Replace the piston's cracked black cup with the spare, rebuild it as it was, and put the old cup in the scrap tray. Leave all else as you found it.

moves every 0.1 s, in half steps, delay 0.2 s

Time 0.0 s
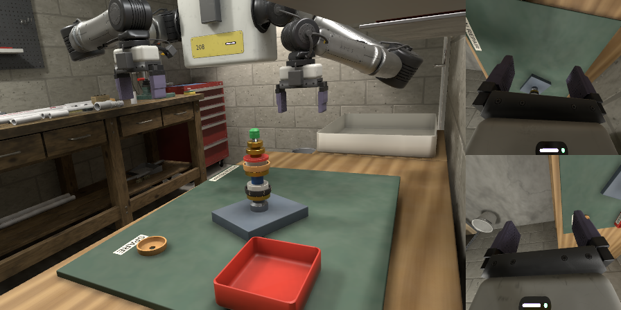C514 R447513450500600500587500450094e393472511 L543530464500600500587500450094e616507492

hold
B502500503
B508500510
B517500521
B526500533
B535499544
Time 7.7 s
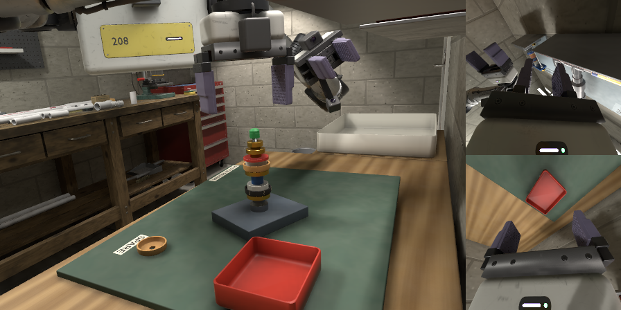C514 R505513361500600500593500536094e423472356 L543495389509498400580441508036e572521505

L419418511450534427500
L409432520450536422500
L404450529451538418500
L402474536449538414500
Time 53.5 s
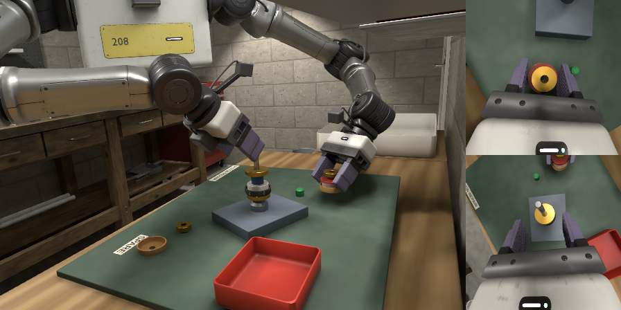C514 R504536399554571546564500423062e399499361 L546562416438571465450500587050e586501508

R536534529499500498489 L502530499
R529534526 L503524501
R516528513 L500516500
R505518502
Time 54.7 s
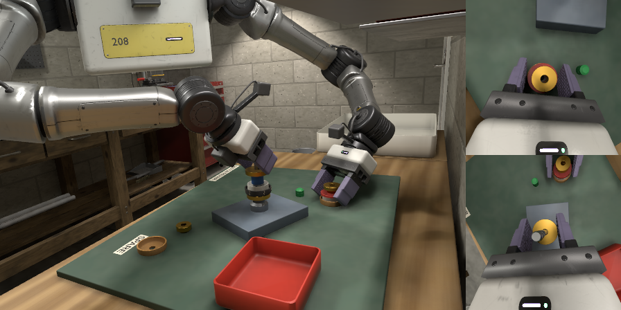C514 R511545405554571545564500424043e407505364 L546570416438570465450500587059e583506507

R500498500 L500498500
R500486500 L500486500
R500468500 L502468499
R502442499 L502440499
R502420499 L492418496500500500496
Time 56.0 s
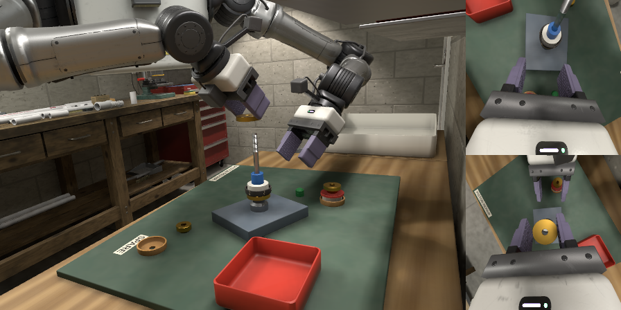C514 R508519400554571545564500424043e404492358 L525545410439571465450500587057e585504500

R463584445e456528514 L482492496
R470596458 L496496499
R474602463
R474604465
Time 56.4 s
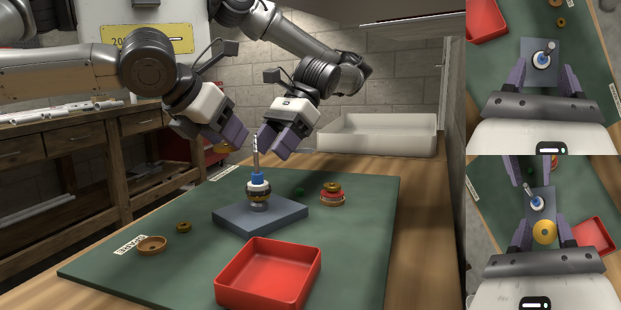C514 R498531386554570546565500424043e391496359 L514540406439571465450500587057e582510494

R477598466
R478590470
R483568476
R488544485
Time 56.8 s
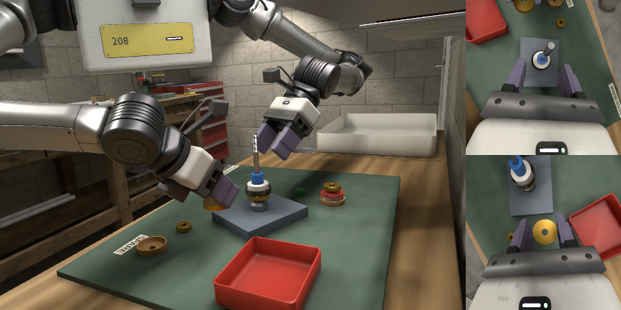C514 R492554377554570546565500424043e387507365 L514540406439571465450500587057e582510494

R495518493
R499506498
hold
hold
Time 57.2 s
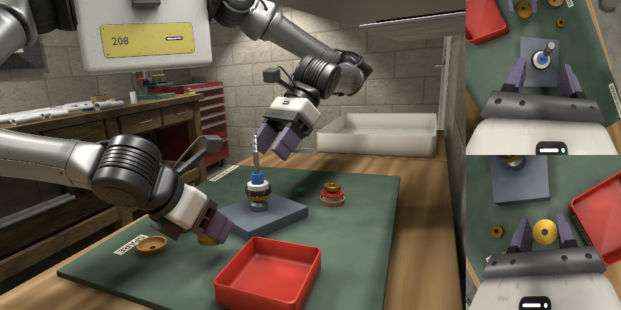C514 R490562375554570546564500424043e387509367 L515540406439571465450500587057e582510494

R499510498 L489512493
R499522498 L478524487
R497530499 L463540480
R498530501 L458548477500500500489
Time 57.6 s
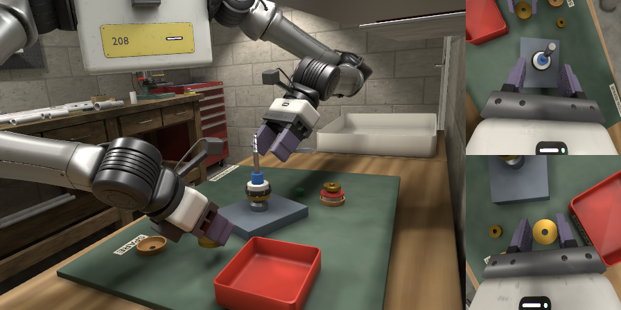C514 R490564375554571546564500424043e387509367 L513542406439571465450500587057e582511494

R500524500 L466546483
R499514498 L481534490
R501506497 L494520496
hold
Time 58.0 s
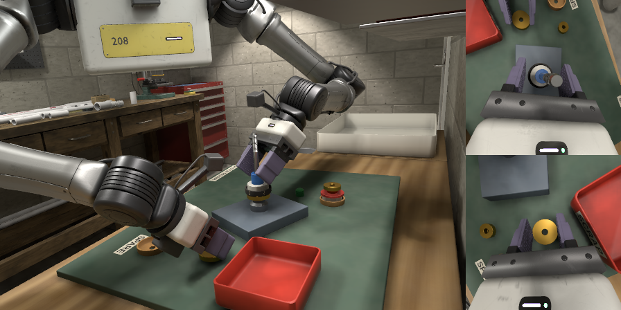C514 R490569374554570546564500424043e388512369 L506551402438571465450500587054e575520489

R500500500
R500500500500500500513 L503498501500500500488
hold
L500500500
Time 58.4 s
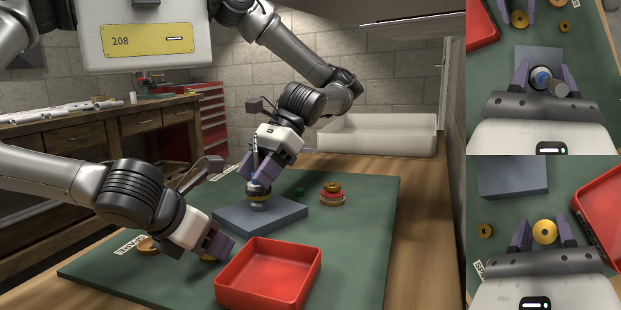C514 R490570374554571545564500423043e388512369 L506552401439571465450500587040e574521489

hold
hold
hold
L500498500
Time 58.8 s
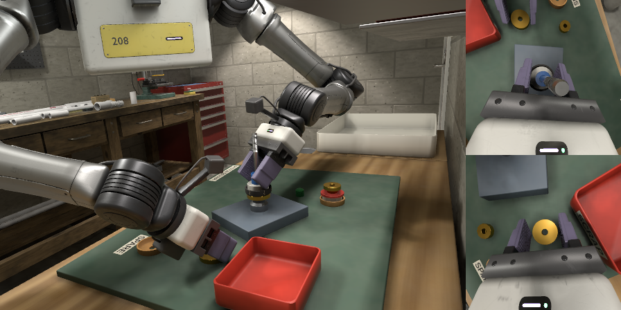C514 R490570374554570546564500423056e388512369 L506552401439571465450500587039e574521489

L500486500
L500470500
R500492500 L502448499
R501482502 L500428500
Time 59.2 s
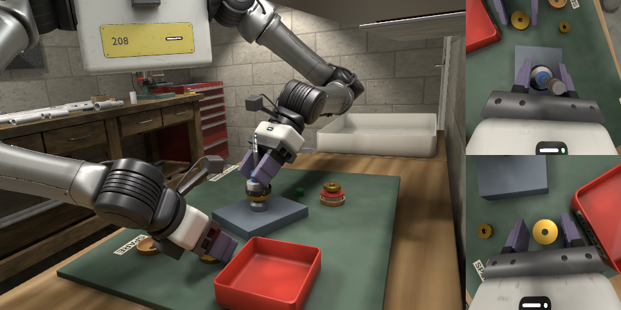C514 R490570374554570546564500423056e388512369 L506551401439571465450500587039e575520489

R504464505 L500416500
R509450512500500500511 L500412500
R517444528 L500412500
R525446546 L503416501
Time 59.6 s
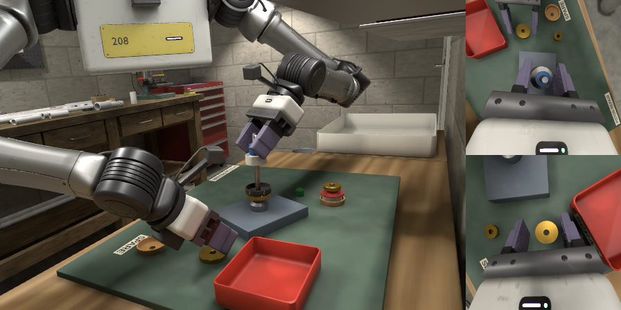C514 R490563375554571545564500423056e387510367 L506533401439571465450500587039e579515485

R531446557 L508424505
R534446558 L519438510
R536448557e531480485 L541464524
R534450558 L564490536e541436572
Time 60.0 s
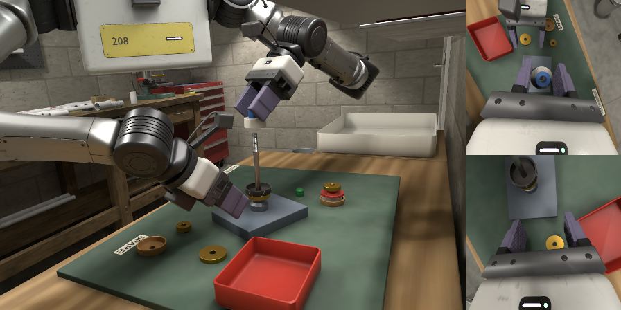C514 R496552386554571545564500423067e390506365 L508518403439571465450500587039e583510481

R530454553 L582506549e542418598
R525460546 L589508551
R517472530 L586508549
R511482519 L580508543
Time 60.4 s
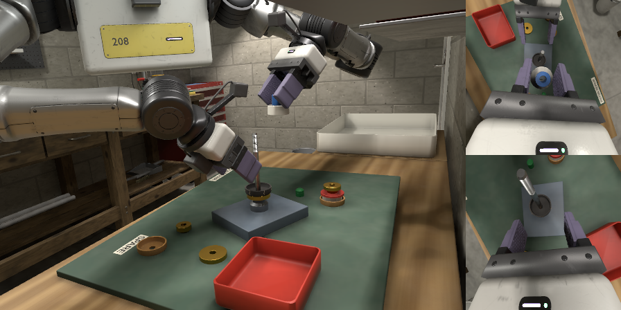C514 R502543396554571545564500423067e395503363 L521517410439571465450500587039e589499493

L559506534
L535504521
L516502509
R500500500
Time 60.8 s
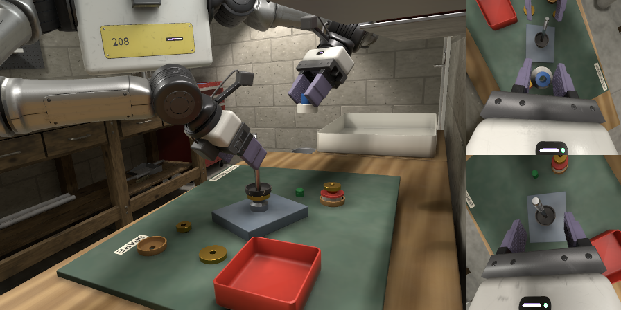C514 R504540399554571545564500423067e399502362 L535518418439571465450500587039e594479509

hold
L500500500
R500502500
R506508504
R512518509
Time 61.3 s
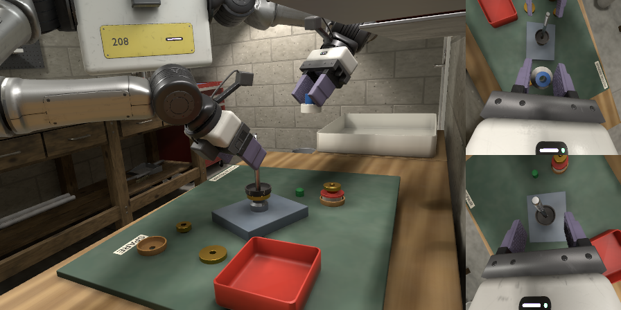C514 R504540399554571546564500423067e399502362 L536518419439571465450500587039e594476511

R521534518
R528550524
R529552526
R525546521500500500489
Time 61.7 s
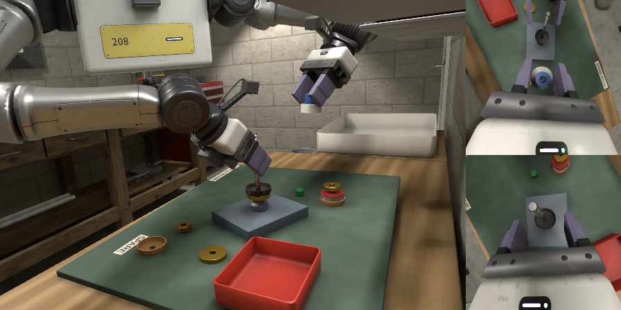C514 R507545402554571546565500424067e401504363 L536518419439571465450500587039e594476511

R515536512
R509526507500500500476
R503514503
hold
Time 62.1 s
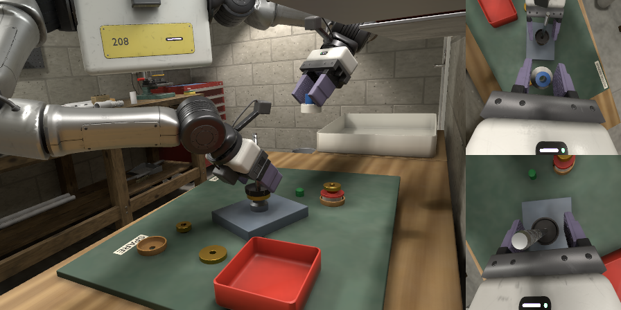C514 R511555405554570546565500424057e407511368 L536518419439571465450500587039e594476511

hold
R500498500
R500486500
R499470498
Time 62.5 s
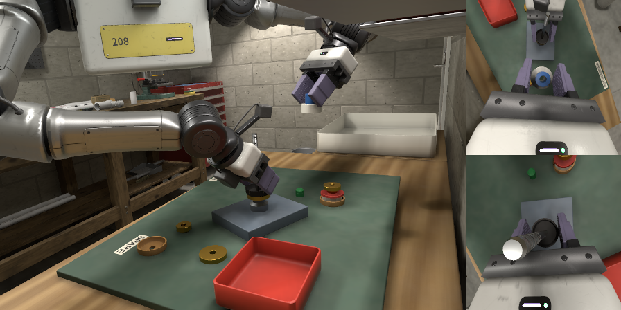C514 R512555406554570546565500424047e407511368 L536518419439571465450500587039e594476511

R499446498
R500426500
R500412500
R500410500
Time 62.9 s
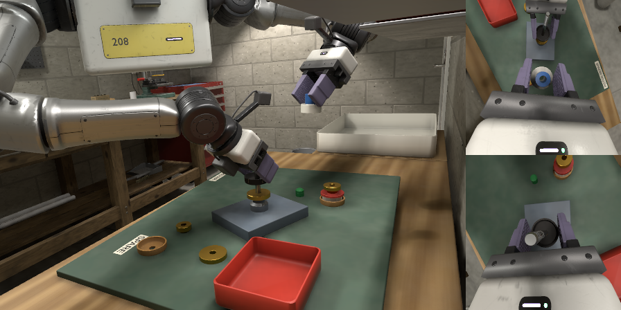C514 R511545406554571546564500424047e407507365 L536518419439571465450500587039e594476511

R500410500
R501412497500502500500
R500424489500506500500e503454480
R501440474500514500500
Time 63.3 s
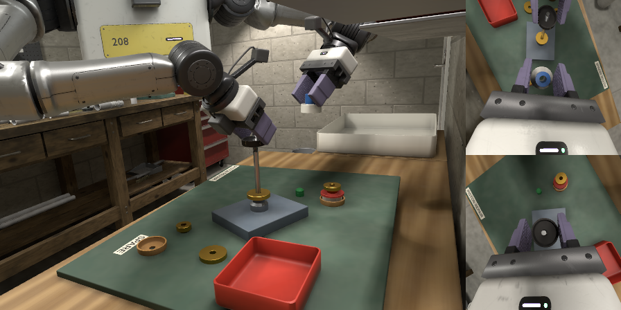C514 R511529405554571546564500423047e408500362 L536518419439571465450500587039e594476511

R503470444500530500500
R505498415500546500500
R505528392500560500500
R504550382500566500500
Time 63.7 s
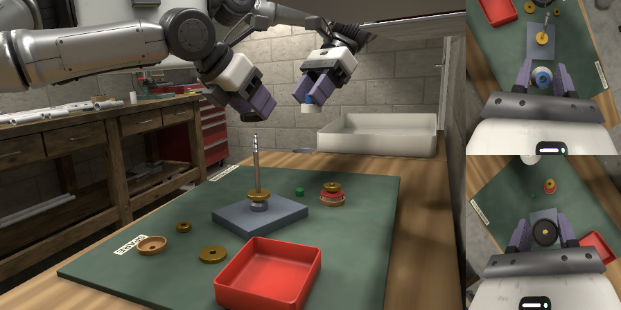C514 R512519397560571537552500415047e406493358 L536518419439571465450500587039e594476511

R502574384500564500500
R501590393500560500500
R501598397497558499500
R502600401497556499500
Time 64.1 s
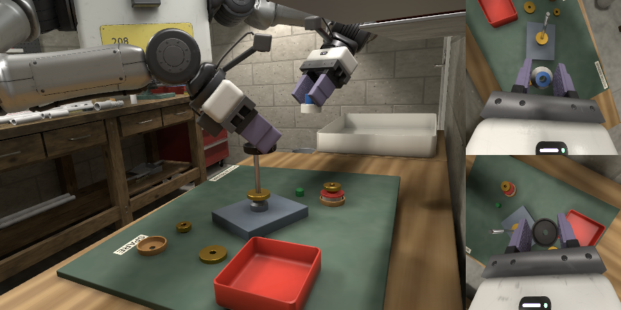C514 R513530374570571508510501401047e399498360 L536518419439571465450500587039e594476511

R500592413498550501500
R500578423500544500500
R499556445500532500500e515530522
R498536467498520501500
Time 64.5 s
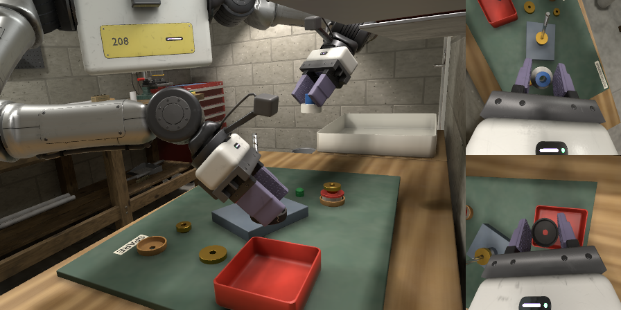C514 R513549355568571481473500404047e399511367 L536518419439571465450500587039e594476511

R501516485498510501500
hold
hold
hold
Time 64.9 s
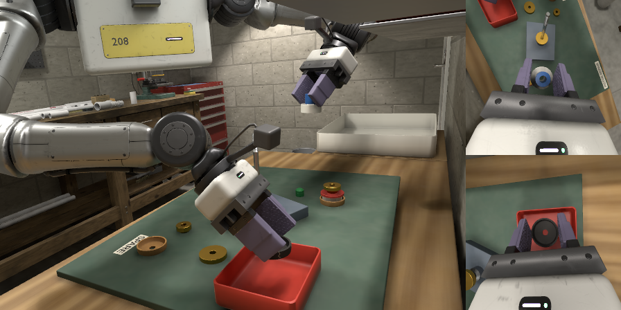C514 R513556348565570472461500408047e402515371 L536518419439571465450500587039e594476511

R498512501
R499524503500502500500
R498542505500506500500
R498550505500508500500
R496548506500506500500
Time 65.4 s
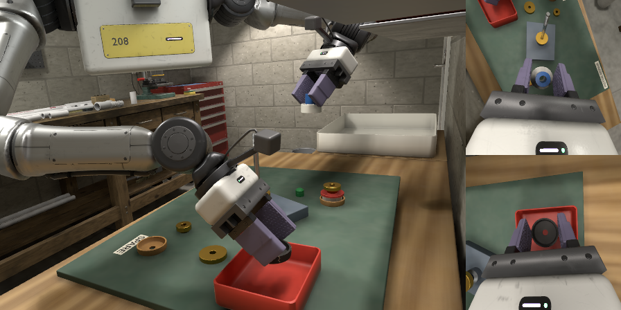C514 R512558348565571472460500408047e402516372 L536518419439571465450500587039e594476511

R497536503500504500500
R498522501
R500514500500500500512
hold
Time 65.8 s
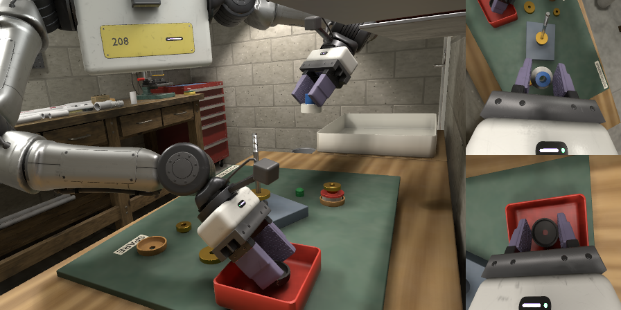C514 R512567349564571469456500410047e403521376 L536518419439571465450500587039e594476511

hold
hold
hold
R500500500
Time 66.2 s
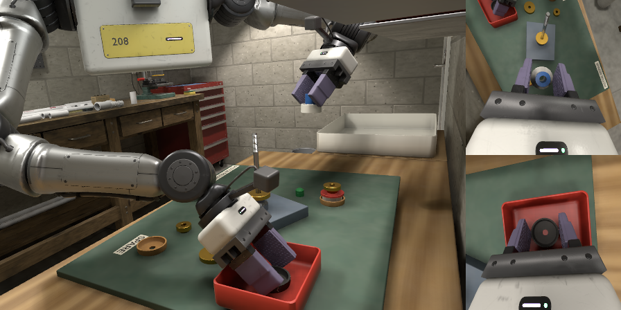C514 R512569349564571469456500410054e403522377 L536518419439571465450500587039e594476511

R500498500
R500486500
R500468500
R498444501e491478480
R493430505500500500509e485472476
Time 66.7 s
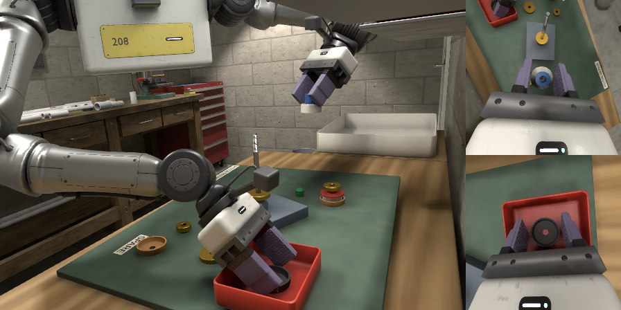C514 R512567350564571469456500410059e402521376 L536518419439571465450500587039e594476511

R476444515500496500500
R452472530500492500500
R428498548500488500500
R412510558500486500500
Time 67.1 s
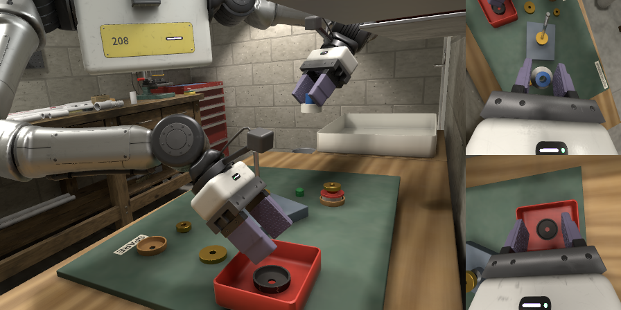C514 R510556351564571469457500410059e399517373 L536518419439571465450500587039e594475511

R406516562500486500500
R406516562500486500500e402494517
R406516562502484499500
R405516560500484500500
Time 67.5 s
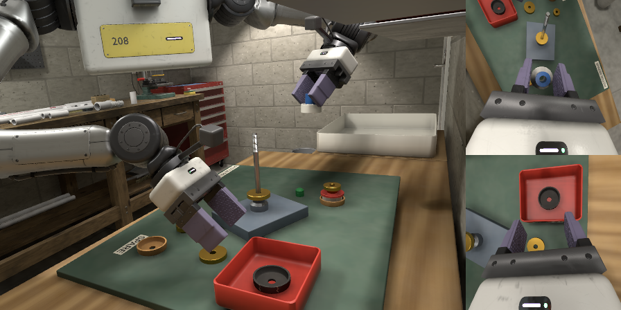C514 R493557362566571475465499406068e381518375 L536518419439571465450500587039e594475511

R409516561500484500500
R416514556500486500500
R437510542500490500500e440480518
R458506526502494499500
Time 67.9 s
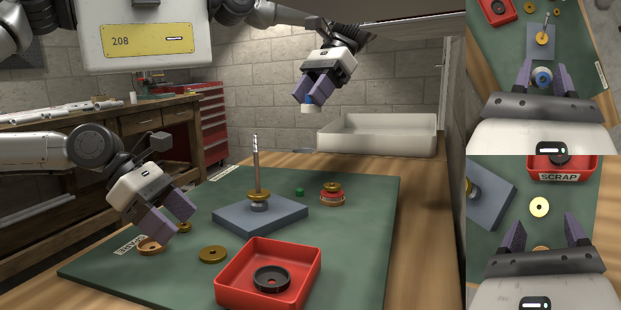C514 R474560374569570482476499403068e361516380 L536518419439571465450500587039e594475511

R483502512
R495502504
hold
hold
